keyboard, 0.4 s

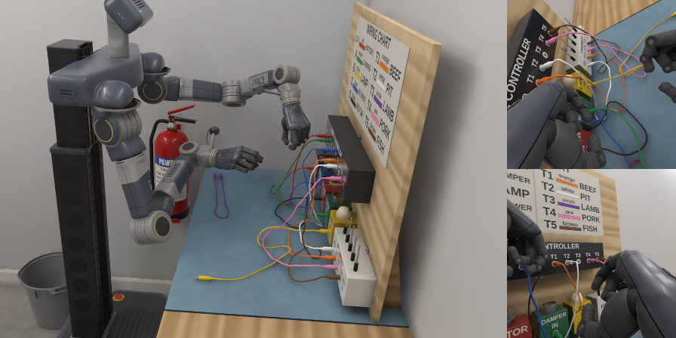R 63 592 1335, 93 37 -1, 26 -68 -69, 11, tips 18 29 107, 18 66 108, 6 44 74, -10 40 66, -21 39 60. L 151 556 1404, -2 100 3, -33 -4 94, 10, tips 17 -29 106, 18 -64 108, 6 -44 74, -10 -40 66, -21 -39 60. Base. Camera 786, 3 41 91, 100 -7 0

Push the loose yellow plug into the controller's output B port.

R> s1 x1 L> s1 B -18 -77 -0.2
